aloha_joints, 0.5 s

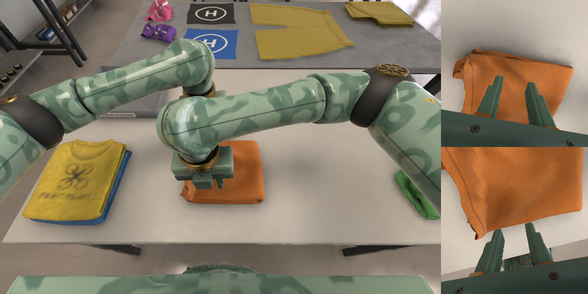R joints 89 5 -93 112 120 -118 146, 335 22 97, 1 -10 -99, 0 -99 10, 31. L joints 79 19 -75 94 110 -110 -72, 485 24 98, 0 -15 -99, 1 -99 15, 33. Torso joints 288. Base. Head 0 56. Camera 157 0 511, 56 0 -83, 0 -100 0
[1.383, 0.331, -1.314, 1.641, 1.922, -1.928, -1.264, 0.30, 1.550, 0.093, -1.620, 1.947, 2.091, -2.066, 2.553, 0.28, 0.288, 0.000, 0.000, 0.000, -0.001, 0.978]

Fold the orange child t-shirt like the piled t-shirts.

[1.447, 0.093, -1.390, 1.421, 1.940, -1.980, -1.194, 0.32, 1.495, 0.333, -1.578, 2.139, 2.035, -2.054, 2.489, 0.31, 0.289, 0.000, 0.000, 0.000, -0.001, 0.979]
